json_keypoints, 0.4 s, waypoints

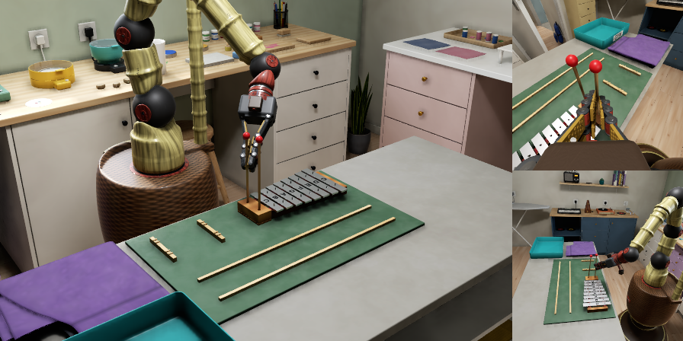R 485 16 144, 50 -58 -64, -75 -66 1, 5. Base. Camera 1610 -793 789, -72 54 -44, 60 80 -1
{"arm": {"points": [424.0, 86.0, 220.2, 493.8, 24.3, 143.5, 475.3, 8.1, 143.7]}, "base": [0.0, 0.0, 0.000]}

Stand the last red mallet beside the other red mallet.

{"arm": {"points": [423.6, 86.6, 219.7, 499.4, 30.2, 142.9, 468.9, 3.4, 143.2]}, "base": [0.0, 0.1, 0.000]}
